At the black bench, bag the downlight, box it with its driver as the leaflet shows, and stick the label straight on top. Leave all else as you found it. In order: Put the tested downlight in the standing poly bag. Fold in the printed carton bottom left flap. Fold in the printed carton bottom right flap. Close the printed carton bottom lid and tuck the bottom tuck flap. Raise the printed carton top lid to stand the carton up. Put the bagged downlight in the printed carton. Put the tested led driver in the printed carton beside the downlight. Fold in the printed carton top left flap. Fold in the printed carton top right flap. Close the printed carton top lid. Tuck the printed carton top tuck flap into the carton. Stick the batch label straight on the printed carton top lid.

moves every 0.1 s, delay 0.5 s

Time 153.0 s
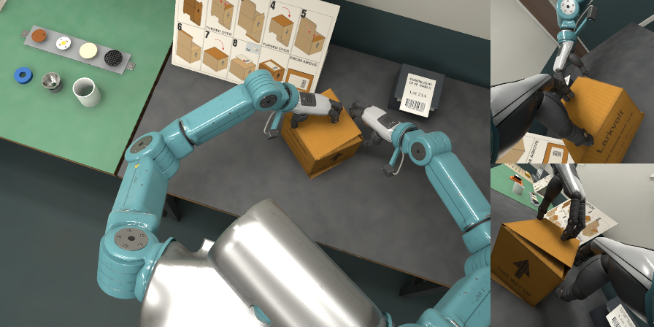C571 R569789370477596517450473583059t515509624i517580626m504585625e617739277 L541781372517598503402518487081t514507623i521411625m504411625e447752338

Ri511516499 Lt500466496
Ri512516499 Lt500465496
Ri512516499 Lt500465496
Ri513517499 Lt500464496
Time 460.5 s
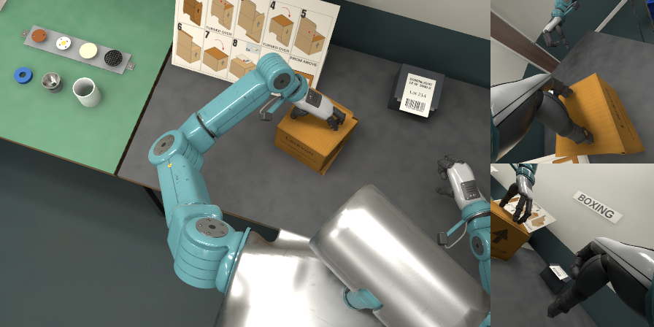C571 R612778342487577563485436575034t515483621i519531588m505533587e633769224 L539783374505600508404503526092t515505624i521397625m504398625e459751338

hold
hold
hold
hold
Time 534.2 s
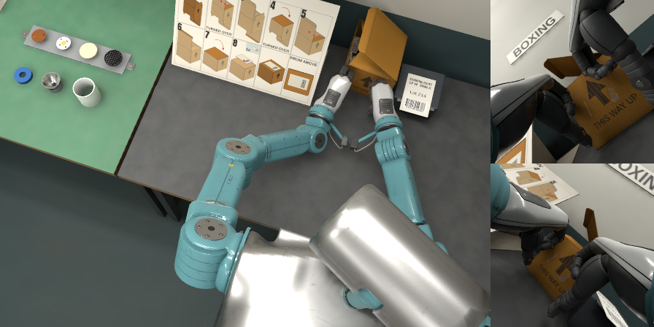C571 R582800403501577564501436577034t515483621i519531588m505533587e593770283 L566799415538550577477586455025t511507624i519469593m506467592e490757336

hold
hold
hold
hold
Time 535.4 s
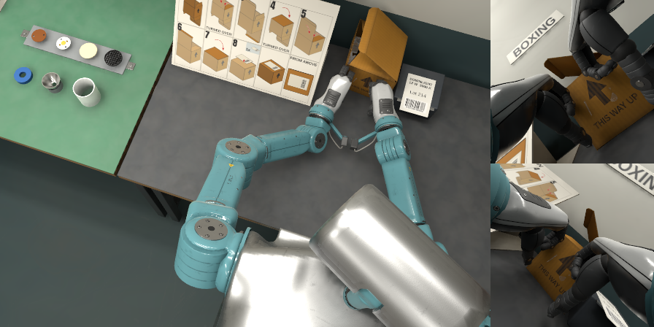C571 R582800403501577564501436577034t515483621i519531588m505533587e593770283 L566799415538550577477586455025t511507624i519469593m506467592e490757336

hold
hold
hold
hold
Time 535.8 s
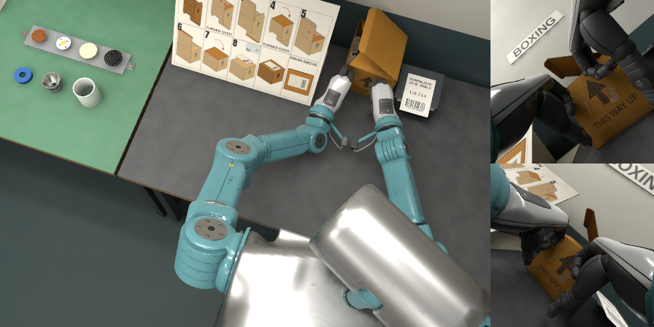C571 R582800403501577564501436577034t515483621i519531588m505533587e593770283 L566799415538550577477586455025t511507624i519469593m506467592e490757336

hold
hold
hold
hold
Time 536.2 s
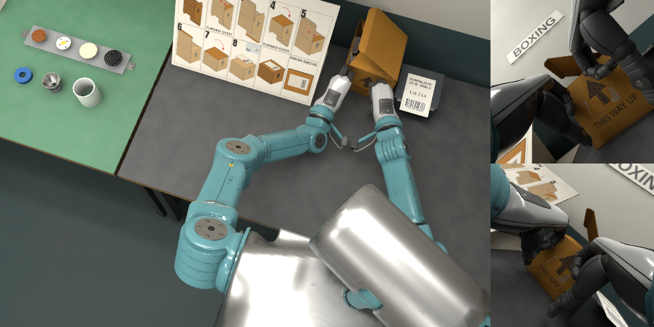C571 R582800403501577564501436577034t515483621i519531588m505533587e593770283 L566799415538550577477586455025t511507624i519469593m506467592e490757336

hold
hold
hold
hold
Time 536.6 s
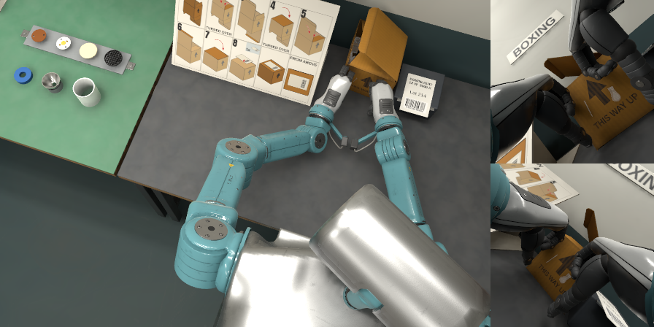C571 R582800403501577564501436577034t515483621i519531588m505533587e593770283 L566799415538550577477586455025t511507624i519469593m506467592e490757336

hold
R501500503 L501500502
R501500504 L501500504
R501500503
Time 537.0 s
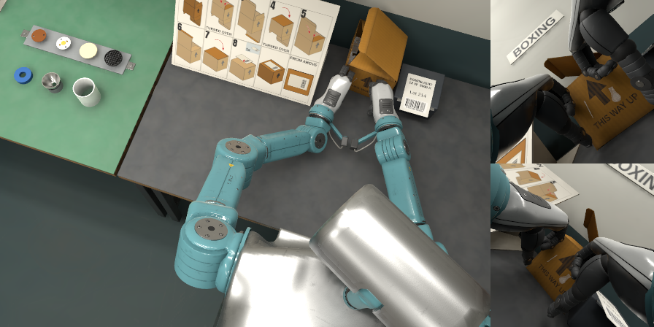C571 R582800403501577564501436577034t515483621i519531588m505533587e593770283 L566799415538550577477586455025t511507624i519469593m506467592e490757336

L501500502
R500501502m501501501
Rm501502501
Lm499499500
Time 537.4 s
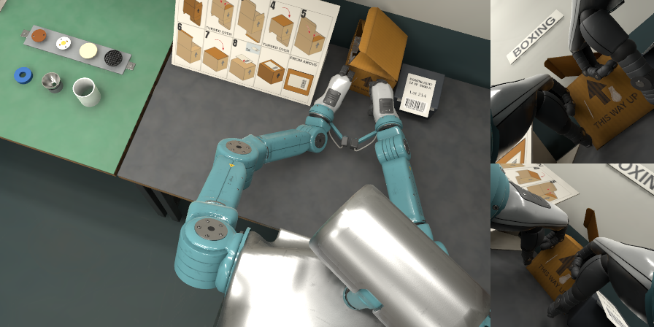C571 R582800404501576565501435576033t515483621i519531588m505533587e593770284 L566799416538550578477587455024t511507624i519469593m506467591e491756336

Rm500503501 Lm499498500
Rm499503502
R501501504 L502501503m500498501
R502501506m498501503e506496507 L503501505m501499502
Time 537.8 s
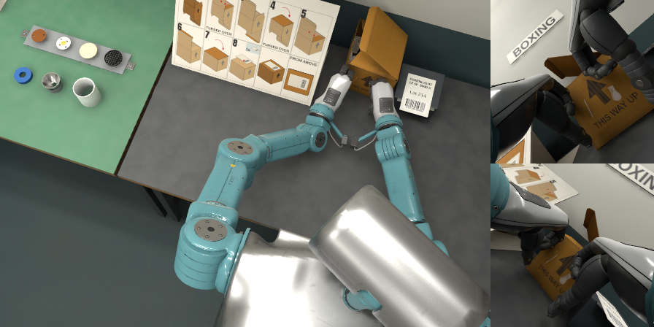C571 R582800404501576565500435576033t515483621i519531588m506533586e593770284 L566799416539550578477587456024t511507624i519469593m506467591e491756336

Rm498500504 Lm501500503
L502501506m501500503
R500502505m500501504
Rm502502502 Lm500500501
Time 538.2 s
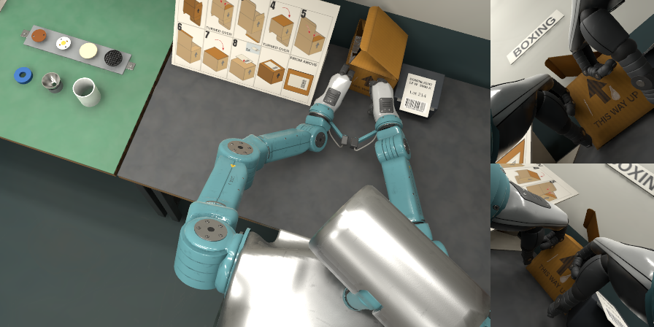C571 R582800404501576565501435576034t515483621i519531588m506534586e592770284 L566799416538550578478587456025t511507624i519469593m505466590e492756336

Rm502503501 Lm500499501
Rm502505499 L501502505
Rm502506500
Rm501506501
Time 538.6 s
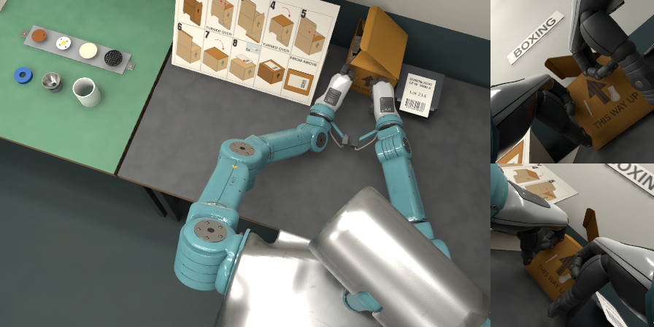C571 R583800405501576565501435576033t515483621i519531588m504532588e593769285 L567799416539549578478587456024t511507624i519469593m506468592e492756336

Rm500505503
Rm498503505
Rm497501506 Lm500500501
Rm498499505
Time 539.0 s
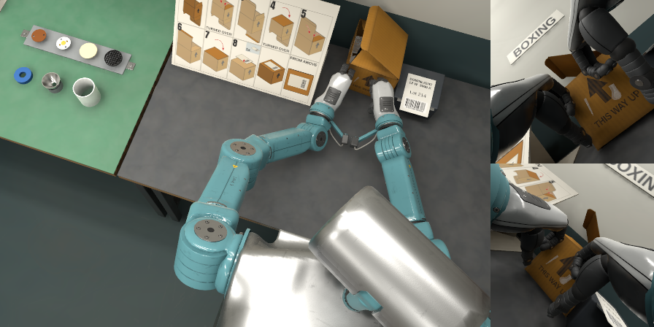C571 R582799405501575566500434575034t515483621i519531588m507534585e593769285 L567799416539549578478587456024t511507624i519469593m506467592e493756336

Rm498498504
Rm499498502
Rm499498500
Rm501500497
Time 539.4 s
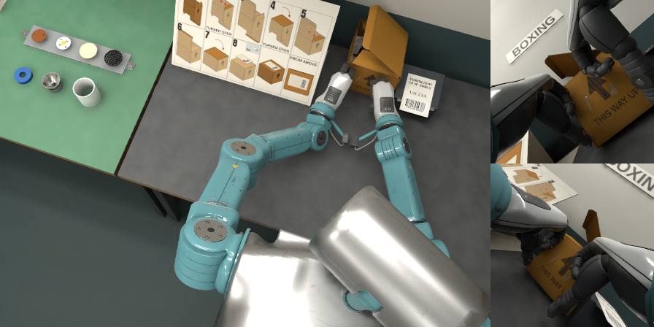C571 R583799405502575566501434575035t515483621i519531588m506535587e593769284 L567799417539550578478587455024t511507624i519469593m506467593e493756336

Rm503502496
Rm503503498 Lm500500501
Rm502505500
Rm501506502
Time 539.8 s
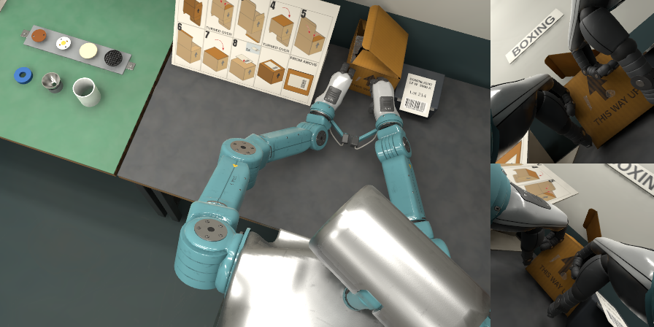C571 R583800405501576565501435576033t515483621i519531588m504531589e593769285 L567799417539550578478587455024t511507624i519469593m506467593e493756336

Rm500506504
Rm498504507
Rm497502507
Rm498500506
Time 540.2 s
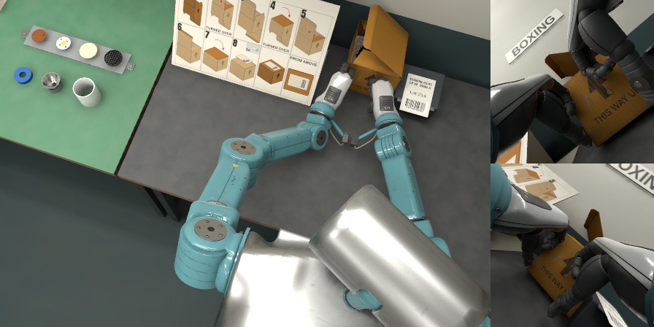C571 R582800405501576565500435576034t515483621i519531588m507533584e593769285 L567799417539550577477587455024t511507624i519469593m506467594e493756336

Rm498499504
Rm499497501
Rm500497498
Rm502498495
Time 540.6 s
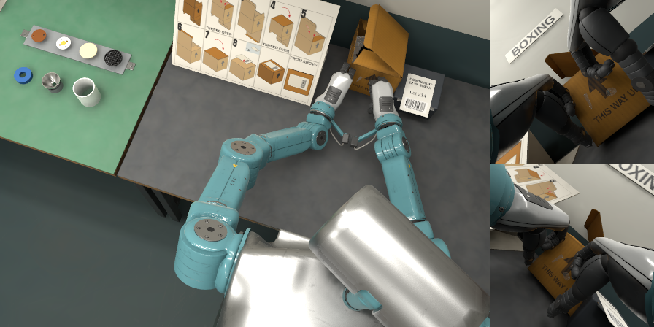C571 R583800405501576565501435576035t515483621i519531588m506535588e593769285 L567799417539550577477587455024t511507624i519469593m506467594e493756336

Rm503500495
Rm503502497
Rm502505499
Rm501506502
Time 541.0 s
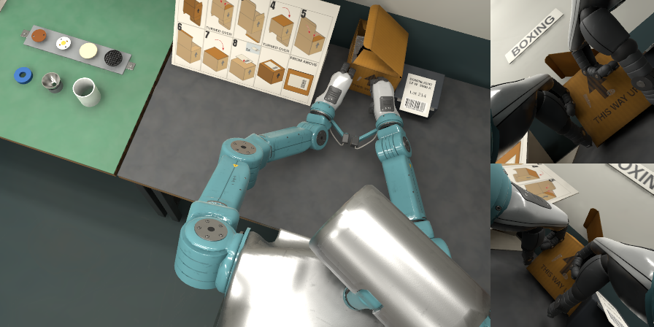C571 R583800405501576565501435576033t515483621i519531588m504532589e593769285 L567799417538550577477586455024t511507624i519469593m506467594e493756336

Rm499506504
Rm498505508
Rm497504509
hold
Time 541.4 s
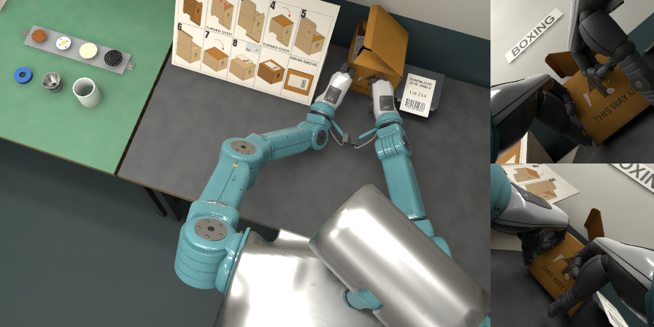C571 R582800406501576565500435576033t515483621i519531588m507532583e593769286 L567799417538550577477586455024t511507624i519469593m506467594e493756336

Rm498500505
Rm499497502
Rm500495498
Rm502494493
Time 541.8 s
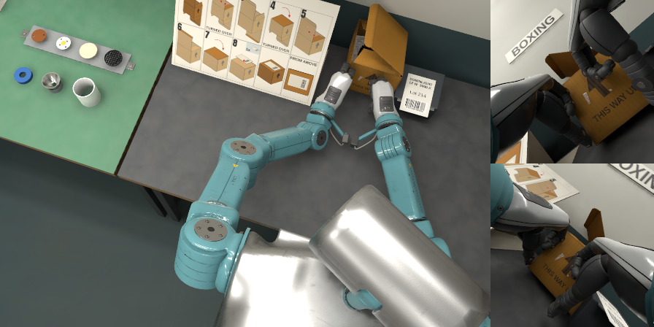C571 R583800405501576565501435576035t515483621i519531588m506536588e593769285 L567799417538550577477586455024t511507624i519469593m506467594e493756336

Rm503496489
Rm503498492
Rm502503497
Rm500504503
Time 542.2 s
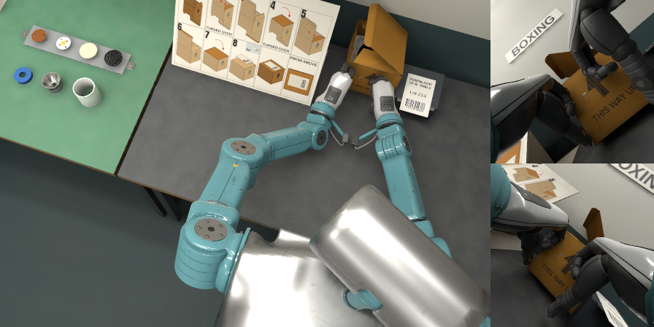C571 R583800405501576565501435576034t515483621i519531588m504534592e593769285 L567799417538550577477586455024t511507624i519469593m506467594e493756336

Rm499503505 Lm500499501
Rm497504509
Rm497505510
Rm498506510
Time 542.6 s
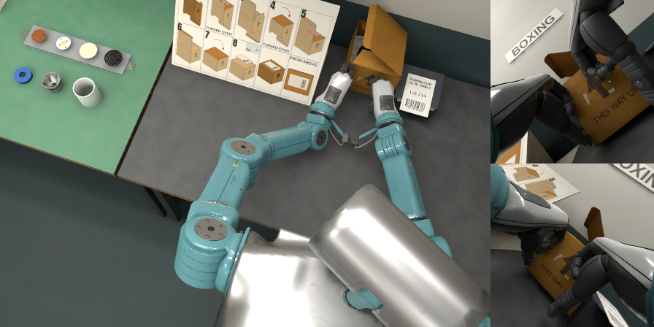C571 R583800406501576564501436576032t515483621i519531588m507530581e594769286 L567799417539550577477587455024t511507624i519469593m506467594e493756336

hold
Rm501503502
Rm502500495
Rm502497492
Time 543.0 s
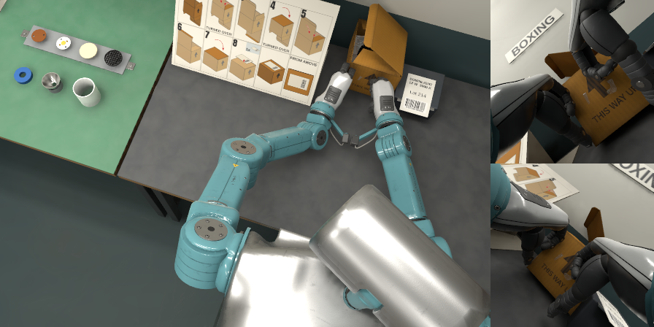C571 R583800405501576565501435576034t515483621i519531588m505533588e594769285 L567799417539550577477587455025t511507624i519469593m506466595e493756336

Rm503495490
Rm504496490
Rm503497493
Rm500499500
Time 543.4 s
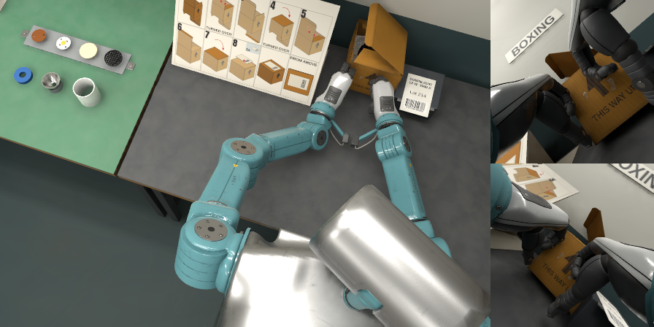C571 R582800405501576565501435576035t515483621i519531588m505536591e593769285 L567799417538550577477586455025t511507624i519469593m506466595e493756336

Rm498501506 Lm500500501
Rm497502507
Rm497504508
Rm498506509
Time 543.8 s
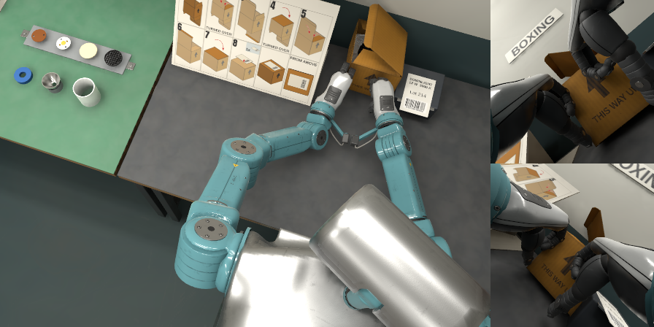C571 R583800406501576565501435576033t515483621i519531588m509531579e594769286 L567799417538550577477586455025t511507624i519469593m506466595e493756336

R499500499m498506508 L499500498
R498500497m500506506 L498500495m500500501
R498500494m501503501 L497501493
R498500493m502498495e508504494 L497500491
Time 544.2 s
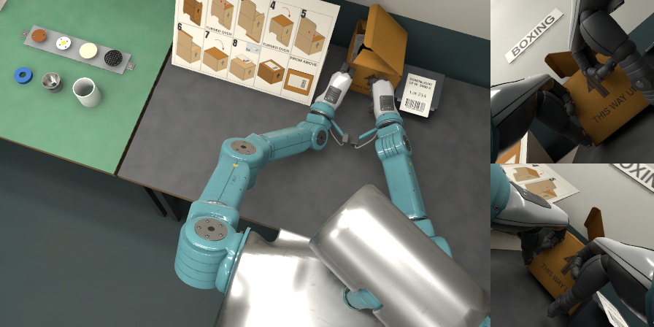C571 R583800406501576564501436576033t515483621i519531588m506532585e594769286 L567799417538550577477587455025t511507624i519469593m506466596e493756336

R498500493m503495491e509504494 L497500489
R498500493m502495492e506503494 L495501488
R498501495m501495494e504502496 L496501490
Rm499498500e502501498
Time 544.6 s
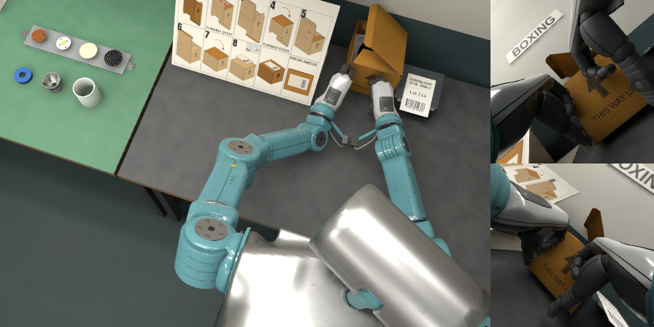C571 R582800404501576564501436576036t515483621i519531588m505538593e594770284 L566799415538550577477586455025t511507624i519469593m506466597e490757336

Rm499500503
R500500500
Rm499502502
hold
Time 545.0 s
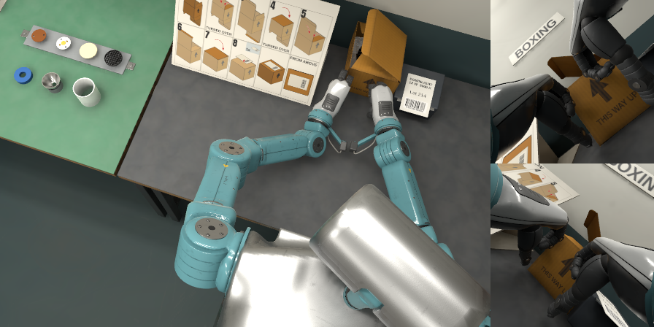C571 R581800401501576564501436576033t515483621i519531588m507532584e597771282 L565799411538550578477586455025t511507624i519469593m506466597e486758336

hold
hold
hold
hold
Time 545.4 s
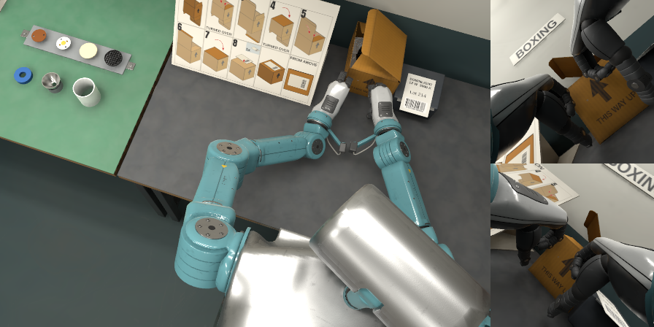C571 R581800401501577564501436577033t515483621i519531588m506532586e597771281 L565799411538550577477586455025t511507624i519469593m506466597e485758336

hold
hold
hold
hold
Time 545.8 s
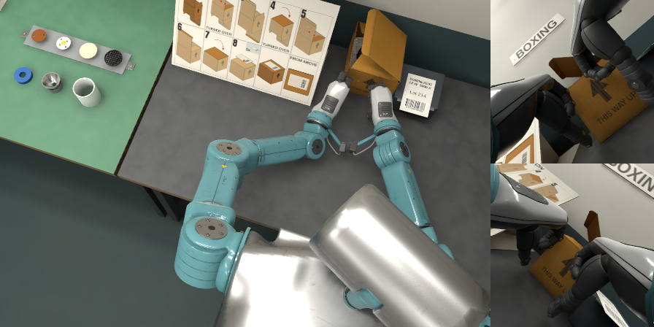C571 R581800401501577564501436577034t515483621i519531588m505533586e597771281 L565799411538550577477586455025t511507624i519469593m506466597e485758336

hold
hold
hold
hold
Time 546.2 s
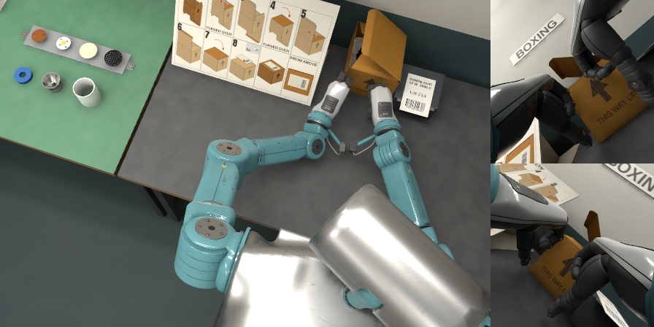C571 R581800401501577564501436577034t515483621i519531588m505533586e597771281 L565799411538550577477586455025t511507624i519469593m506466597e485758336

hold
hold
hold
hold
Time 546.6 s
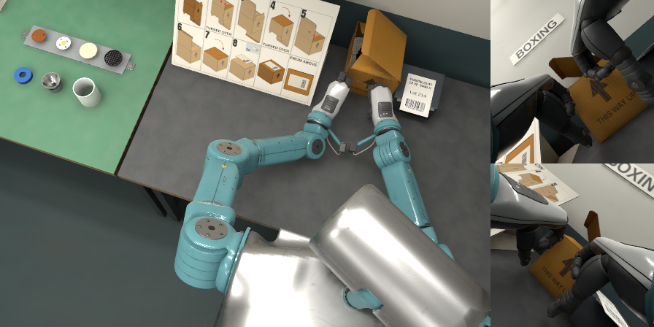C571 R581800401501577564501436577034t515483621i519531588m505533586e597771281 L565799411538550577477586455025t511507624i519469593m506466597e485758336

hold
hold
hold
hold
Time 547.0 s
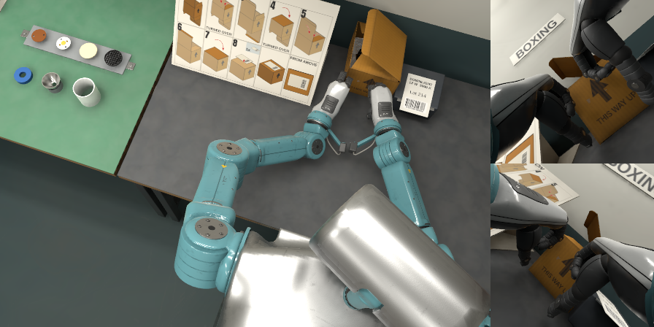C571 R581800401501577564501436577034t515483621i519531588m505533586e597771281 L565799411538550577477586455025t511507624i519469593m506466597e485758336

hold
hold
hold
hold
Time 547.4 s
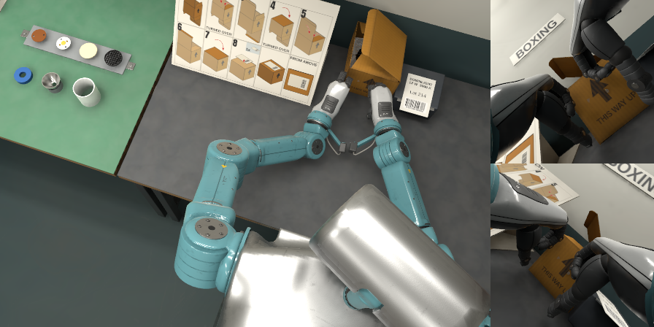C571 R581800401501577564501436577034t515483621i519531588m505533586e597771281 L565799411538550577477586455025t511507624i519469593m506466597e485758336

hold
R500489499 L502496498500501499500
R499479497e518498500 L504493496501502499500
R500475497500501500500e519498500 L505492495501503500500
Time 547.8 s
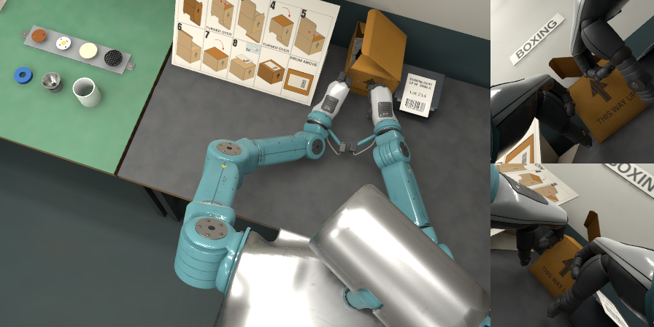C571 R581800401501577564501436577034t515483621i519531588m505533586e597771281 L565799411538550577477586455025t511507624i519469593m506466597e485758336

R503477498501502500500e512499500 L505492495
R505476499502502500500 L505492495500502500500
R506475500503503500500 L505492495501503499500
R507477501503504500500 L504492495501503499500e497495504
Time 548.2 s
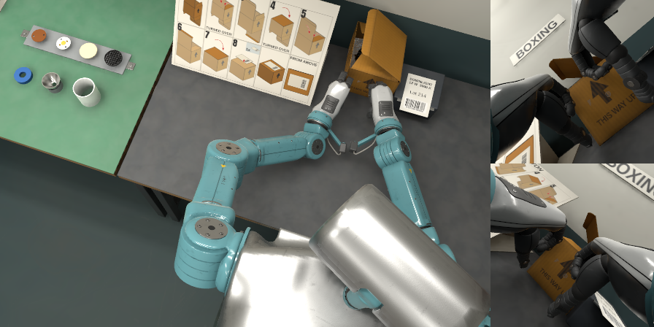C571 R581796401501576565501435576034t515483621i519531588m505533586e600771281 L565798410540550577478587456025t511507624i519469593m506466597e485758336

R507479502502503500500 L504493495
R507487507501502500500 L503495498500501500500
R506498511501501500500
R503509509 L500500500
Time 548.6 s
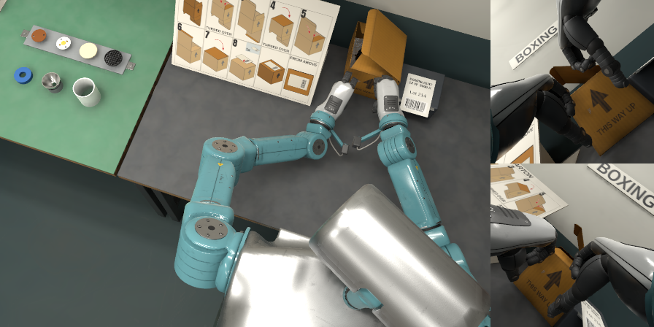C571 R583785400503575566503434575034t515483621i519531588m505533586e604771281 L568794408543549576476587457025t511507624i519469593m506466597e483757337

R501515504
R500518501
R500518500e497501499
R500515500e500501500
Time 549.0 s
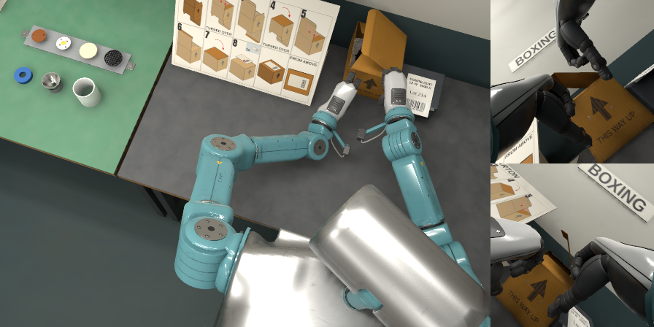C571 R586780403505573568506432573034t515483621i519531588m505533586e604769283 L569792406544548575475587458025t511507624i519469593m506466597e482755338

R500512500
R500511499m501500501e499500500
R500510499e501499500 L500499501
R500507500e501499501 L501500503
